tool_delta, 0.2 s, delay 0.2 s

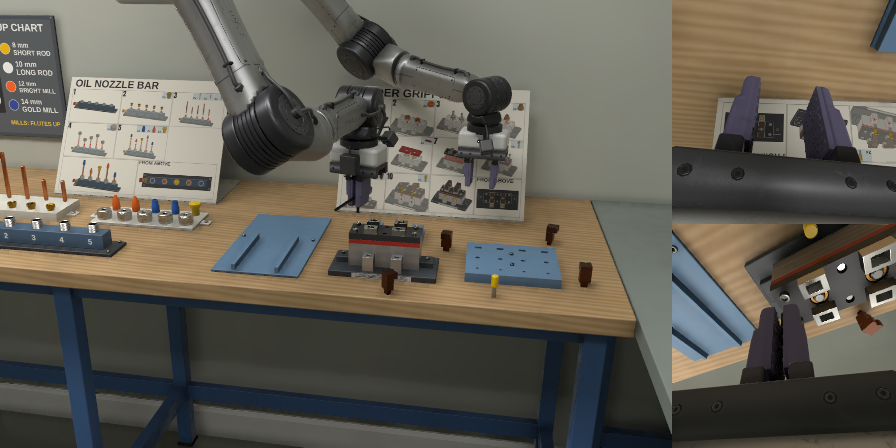R 40 442 1299, 0 100 0, 89 0 -46, 5. L 296 449 1434, 0 100 0, -95 0 32, 38. Base. Camera 573, 0 36 93, 100 0 0

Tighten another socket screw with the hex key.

R501500517500500514495 L500500500 B500500500
